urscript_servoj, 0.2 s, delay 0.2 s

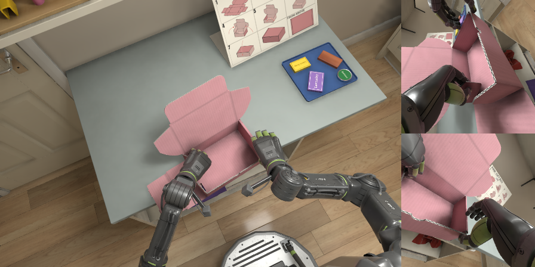R joints 32 23 -51 127 -9 -104 50, 456 -114 938, 27 -17 -95, 96 -6 28, 53, tips 14 12 124, 21 79 126, 4 80 126, -12 80 122, -28 82 109. L joints 34 31 -40 108 41 -64 -28, 516 95 895, 43 10 -90, -37 93 -8, 0, tips 15 -49 119, 19 -61 125, 4 -57 124, -12 -53 121, -28 -56 109. Torso joints 440. Base. Camera 215 116 1867, 38 -8 -92, -40 -91 -9
servoj([0.5533, 0.3980, -0.8834, 2.2138, -0.1617, -1.8103, 0.8694]) # right
rq_move(115) # right
set_thumb([0.014, 0.012, 0.124]) # right
set_index([0.021, 0.079, 0.126]) # right
set_middle([0.004, 0.080, 0.126]) # right
set_ring([-0.012, 0.080, 0.122]) # right
set_little([-0.028, 0.082, 0.109]) # right
servoj([0.5868, 0.5444, -0.7019, 1.8909, 0.7188, -1.1102, -0.4946]) # left
rq_move(255) # left
set_thumb([0.015, -0.049, 0.119]) # left
set_index([0.019, -0.061, 0.125]) # left
set_middle([0.004, -0.057, 0.124]) # left
set_ring([-0.012, -0.053, 0.121]) # left
set_little([-0.028, -0.056, 0.109]) # left
set_torso([0.440])
set_base([0.000, 0.000, 0.0000])

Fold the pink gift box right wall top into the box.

servoj([0.5285, 0.4093, -0.8928, 2.1930, -0.1781, -1.7691, 0.8867]) # right
rq_move(126) # right
set_thumb([0.015, 0.016, 0.124]) # right
set_index([0.021, 0.079, 0.125]) # right
set_little([-0.028, 0.081, 0.109]) # right
servoj([0.5819, 0.5408, -0.7134, 1.8680, 0.7195, -1.1108, -0.5026]) # left
set_thumb([0.020, -0.074, 0.102]) # left
set_index([0.020, -0.038, 0.115]) # left
set_middle([0.004, -0.048, 0.120]) # left
set_ring([-0.012, -0.049, 0.119]) # left
set_little([-0.028, -0.056, 0.110]) # left
